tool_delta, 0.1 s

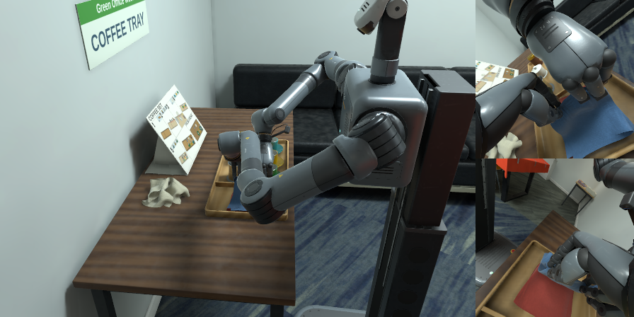R 96 755 1190, 5 100 -1, -12 0 -99, 0, tips 15 35 124, 24 51 125, 6 50 125, -13 48 121. L 3 754 1204, 5 100 -1, -13 -1 -99, 0, tips 17 -36 123, 24 -52 125, 6 -54 124, -13 -47 121. Base. Camera 868, -1 49 87, 100 2 0

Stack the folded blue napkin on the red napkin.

R500489514t502511497i499493498m500497499r500499500 L499489514500500500499t500491497i499507497m500502499r500500501 B500500500
